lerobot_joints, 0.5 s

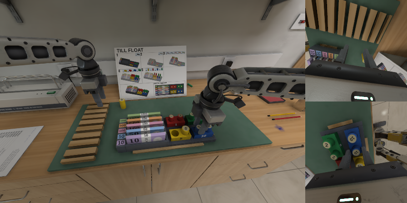R joints 97 60 -102 124 -90 84 -26, 361 -226 81, 0 0 -100, -100 1 0, 33. L joints 109 28 -115 78 110 -79 -46, 524 163 126, -1 0 -100, 100 -1 -1, 45. Torso joints 432. Base. Camera 124 -11 434, 76 -10 -65, -13 -99 0
{"right_j1.pos": 97.1, "right_j2.pos": 60.3, "right_j3.pos": -101.6, "right_j4.pos": 123.7, "right_j5.pos": -90.1, "right_j6.pos": 83.8, "right_j7.pos": -26.2, "right_grip.pos": 30, "left_j1.pos": 108.6, "left_j2.pos": 28.4, "left_j3.pos": -114.8, "left_j4.pos": 78.2, "left_j5.pos": 109.8, "left_j6.pos": -78.9, "left_j7.pos": -46.2, "left_grip.pos": 41, "t1.pos": 432.2, "forward.pos": 0.0, "left.pos": 0.0, "turn_left.pos": 0.0}

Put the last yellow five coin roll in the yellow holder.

{"right_j1.pos": 104.4, "right_j2.pos": 71.7, "right_j3.pos": -96.0, "right_j4.pos": 121.2, "right_j5.pos": -82.3, "right_j6.pos": 94.3, "right_j7.pos": -39.7, "right_grip.pos": 30, "left_j1.pos": 100.0, "left_j2.pos": 9.3, "left_j3.pos": -113.3, "left_j4.pos": 50.5, "left_j5.pos": 111.7, "left_j6.pos": -80.0, "left_j7.pos": -53.2, "left_grip.pos": 41, "t1.pos": 432.9, "forward.pos": -0.1, "left.pos": 0.0, "turn_left.pos": 0.0}
